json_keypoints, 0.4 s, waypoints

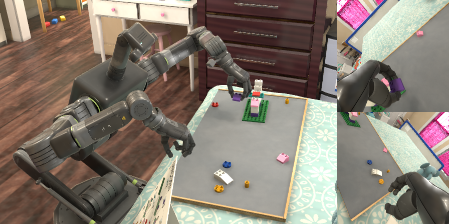R 557 -231 193, 2 -1 -100, 74 68 1, 28, tips 15 25 124, 24 68 126, 6 68 125, -10 40 66, -21 39 60. L 528 303 139, 0 0 -100, -99 -12 0, 26, tips 15 -25 124, 24 -66 125, 6 -66 125, -10 -42 56, -22 -41 51. Base. Camera 1181 -1218 1000, -48 73 -49, 85 52 -5
{"right": {"points": [554.7, -230.3, 313.3, 539.7, -247.2, 193.1, 575.0, -214.9, 193.7], "thumb": [15.5, 25.4, 124.1], "index": [23.6, 68.4, 125.7], "middle": [6.2, 68.1, 124.8], "ring": [-9.6, 39.8, 65.9], "little": [-21.0, 38.7, 60.0]}, "left": {"points": [528.4, 302.9, 259.1, 505.6, 299.8, 139.1, 550.8, 305.2, 139.0], "thumb": [14.8, -25.4, 124.4], "index": [24.5, -65.5, 125.3], "middle": [6.3, -66.3, 125.1], "ring": [-10.0, -42.0, 56.2], "little": [-21.7, -41.1, 51.1]}, "base": [0.0, 0.0, 0.000]}

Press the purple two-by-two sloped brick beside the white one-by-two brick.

{"right": {"points": [555.0, -230.5, 313.1, 539.8, -247.3, 192.8, 575.2, -214.9, 193.4], "thumb": [15.4, 25.5, 124.1], "ring": [-9.7, 40.2, 65.1], "little": [-20.7, 38.7, 59.9]}, "left": {"points": [543.7, 423.1, 277.5, 529.3, 419.6, 157.5, 558.9, 427.7, 157.6], "thumb": [19.3, -58.4, 112.3], "index": [21.9, -49.1, 119.5], "middle": [5.5, -51.6, 119.3], "ring": [-10.4, -41.7, 56.6], "little": [-21.0, -40.4, 51.6]}}
